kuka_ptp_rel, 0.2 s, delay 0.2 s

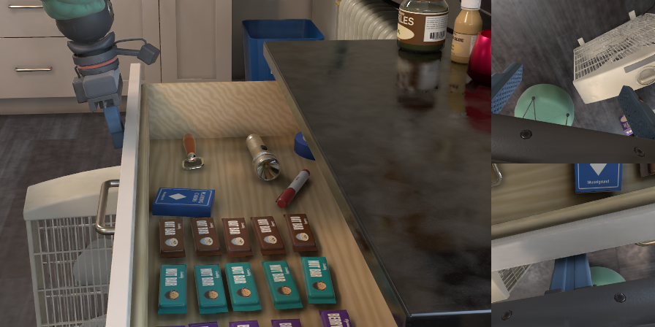R joints 20 130 -38 141 93 -53 87, 408 -566 99, 12 -16 -98, -81 -59 0, 0. L joints 101 17 -87 81 99 -97 65, 835 -72 227, 0 0 -100, 0 -100 0, 110. Torso joints 451. Camera -526 -1345 558, 80 47 -38, 51 -86 1

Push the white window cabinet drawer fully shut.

R: PTP_REL {A1 -1.63, A2 -1.27, A3 0.17, A4 -2.48, A5 -7.95, A6 0.13, A7 3.50}
R: GRIP(0.4)
L: PTP_REL {A1 0.01, A2 0.05, A3 0.01, A4 0.07, A5 0.01, A6 0.00, A7 0.02}
